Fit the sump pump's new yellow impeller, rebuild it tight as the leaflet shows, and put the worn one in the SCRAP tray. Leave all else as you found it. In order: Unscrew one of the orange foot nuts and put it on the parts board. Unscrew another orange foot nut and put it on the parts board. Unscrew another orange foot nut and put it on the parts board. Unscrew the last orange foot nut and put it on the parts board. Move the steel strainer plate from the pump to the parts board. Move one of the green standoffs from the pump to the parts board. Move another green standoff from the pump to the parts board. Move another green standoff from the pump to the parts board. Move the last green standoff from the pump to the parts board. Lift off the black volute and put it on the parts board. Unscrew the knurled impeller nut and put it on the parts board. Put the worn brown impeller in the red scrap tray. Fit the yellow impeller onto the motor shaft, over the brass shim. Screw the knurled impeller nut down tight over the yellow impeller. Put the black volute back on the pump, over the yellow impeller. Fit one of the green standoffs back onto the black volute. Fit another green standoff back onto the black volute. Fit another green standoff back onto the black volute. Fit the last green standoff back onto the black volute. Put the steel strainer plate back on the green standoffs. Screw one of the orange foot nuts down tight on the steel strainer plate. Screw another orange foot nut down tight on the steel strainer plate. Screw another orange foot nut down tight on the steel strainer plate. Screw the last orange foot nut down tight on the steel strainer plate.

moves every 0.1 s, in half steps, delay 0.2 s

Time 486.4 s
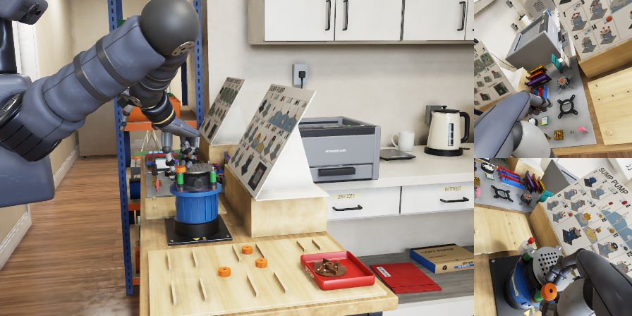C512 R466564533502600503548496587030t515524624i524569625m507570625r490540564l479539559e475488437 L423553627500600500415500448096t515512623i521394624m504394625r487393622l472396602e332538638

R504498501502440501500e513546472
R503498500500442500500e528572476
R501502498500440500500e533586486
R501502498500432500500e533592502
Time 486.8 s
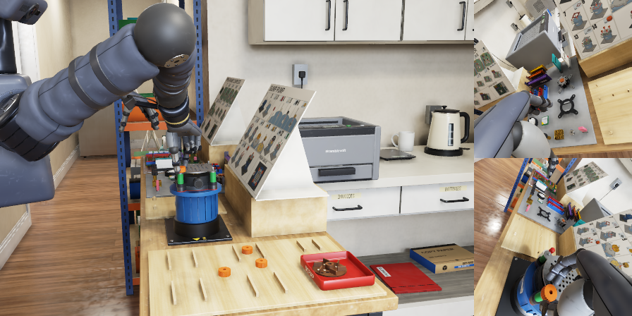C512 R466564534500600504498496600030t515524624i524569625m507570625r490540566l479539559e478498431 L423553627500600500415500448096t515512623i521394624m504394625r487393622l472396602e332538638

R503502500500422500500e533588520
R503500500500414500500
R500500500500402500500
R499500502500392500500e526522587
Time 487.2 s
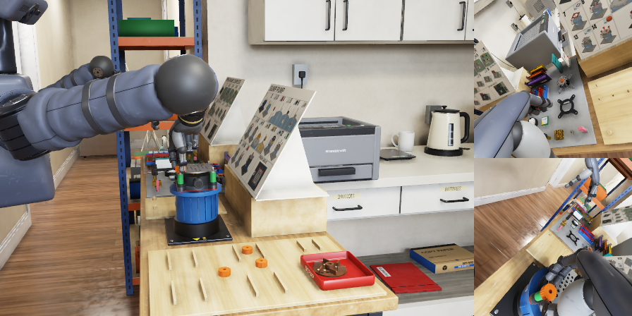C512 R467564533498600503451497587030t515524624i524569625m507570625r490540566l479539559e485515435 L423553627500600500415500448096t515512623i521394624m504394625r487393622l472396602e332538638

R500502503500388500500
R500500503500386500500e513506611
R499500502498386499500
R499500502500386497500e498500608
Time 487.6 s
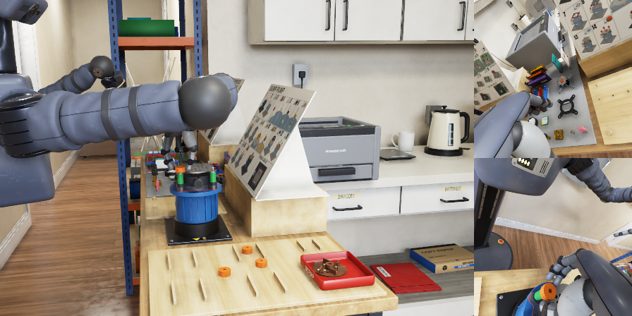C512 R467564533496600502403496525030t515524624i524569625m507570625r490540566l479539559e489519455 L423553627500600500415500448096t515512623i521394624m504394625r487393622l472396602e332538638

R499502502500386497500e490488599
R499502502498386496500e478448591
R499500502498386496500e464410582
R500498500498388496500e455398569
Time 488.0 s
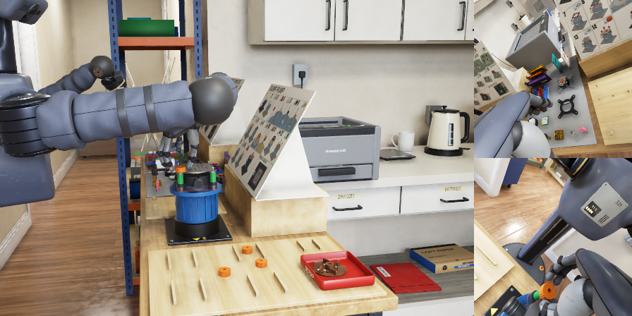C512 R466565534495600499418496442030t515524624i524569625m507570625r490540566l479539559e488515477 L423553627500600500415500448096t515512623i521394624m504394625r487393622l472396602e332538638

R501498498498388496500e457418550
R501498498500398497500e469446531
R501500498500440500500
R501500498500480500500
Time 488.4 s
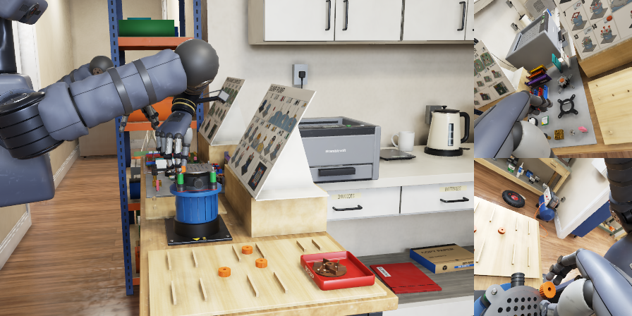C512 R466564534499600496489496401030t515524624i524569625m507570625r490540566l479539559e480498488 L423553627500600500415500448096t515512623i521394624m504394625r487393622l472396602e332538638

hold
hold
Rt500505500i500496500m500496500
R500500500498504499500
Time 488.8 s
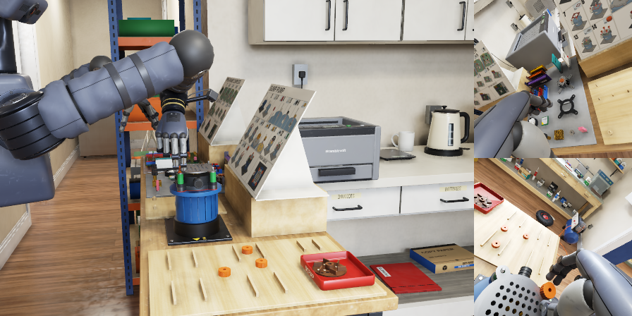C512 R467564534500600496507496400030t515524624i524569625m507570625r490540566l479539559e479497488 L423553627500600500415500448096t515512623i521394624m504394625r487393622l472396602e332538638

Ri500496500m500496500
R500500500500508500500t500504500i500496500m500496500e497494500
R500500500500526500500t500499500i500496500m500496500e500498497
R500500500500548500500i500501500m500496500
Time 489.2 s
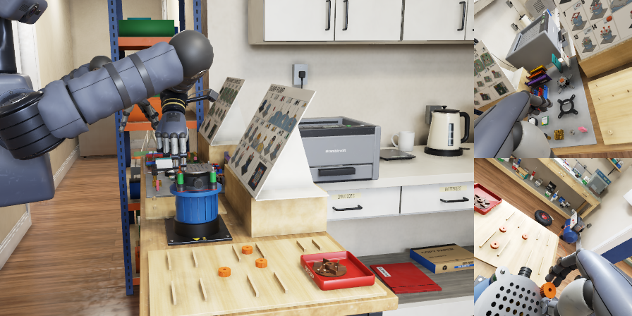C512 R467564534500600496504496400022t515528624i524565625m507565625r490540566l479539559e479497489 L423553627500600500415500448096t515512623i521394624m504394625r487393622l472396602e332538638

R500500500502576501500t501504499i499499499m500499499e511508481
R501500498503600500500t501509498i499496499m499497499r500501498l500501499
R501500498500610500500t501512497i499494499m499496498r500500497l501500497e516502450
R501500498500612500500t502512497i499494499m500495498r500500497l501500497
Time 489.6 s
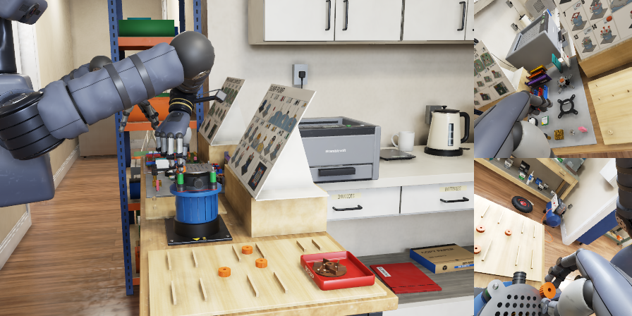C512 R466564534499600497460496408021t515528624i524565625m507564625r490540566l479539559e481499484 L423553627500600500415500448096t515512623i521394624m504394625r487393622l472396602e332538638

R500500497500612500500r500500497l501500497e526522417
R500500497502612501500i499494498r500500497e530540397
R500500497502614501500t503512497r500500497l500500498e522542388
R498500499503614500500r500500497l500500498
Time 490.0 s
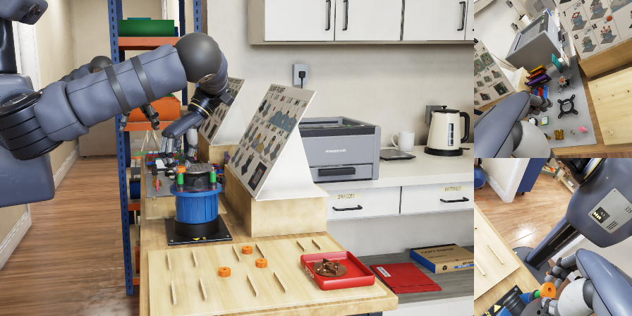C512 R467564534497600498405497470018t514530624i524563625m507563625r490540562l479539555e486503467 L423553627500600500415500448096t515512623i521394624m504394625r487393622l472396602e332538638

R497500497503612500500
R497500497503610500500r500501497l500501498e479484395
R497500497502606501500
R496500499502600501500e463452432
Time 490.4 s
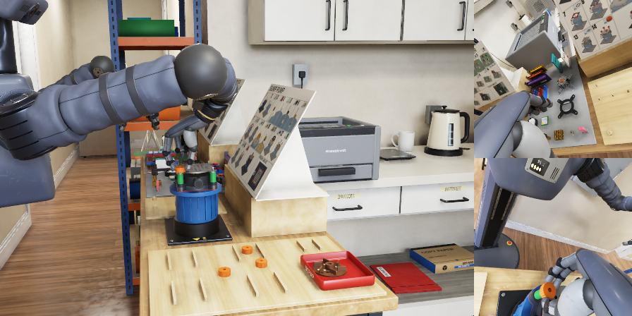C512 R467565534497600501415497553018t514530624i524563625m507563624r490540559l479539553e484504444 L423553627500600500415500448096t515512623i521394624m504394625r487393622l472396602e332538638

R496500499503584500500r499501499l500501499
R494500500501564498500
R496500502501552498500e462428505
R496500502501548498500t504513497r500502499l500501499
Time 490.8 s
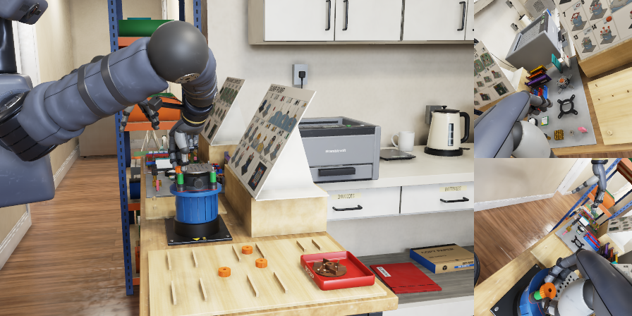C512 R467565533499600504473496596018t513529624i524563625m507562624r490541557l478541551e477493434 L423553627500600500415500448096t515512623i521394624m504394625r487393622l472396602e332538638

R496500502500548497500e449412533
R496500502498544499500e464440527
R497500500500538500500e481470516
R497500500500536500500e496492507
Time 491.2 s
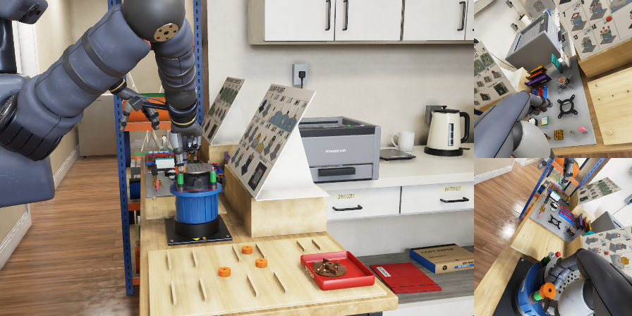C512 R467565533500600504505496600018t513529624i524563625m507562624r490543556l478542550e468477439 L423553627500600500415500448096t515512623i521394624m504394625r487393622l472396602e332538638

R496500502498536499500e512514502
R496500502500538497500e521526500
R496500502500546497500t506513497e530534507
R496502502500570497500e542542533
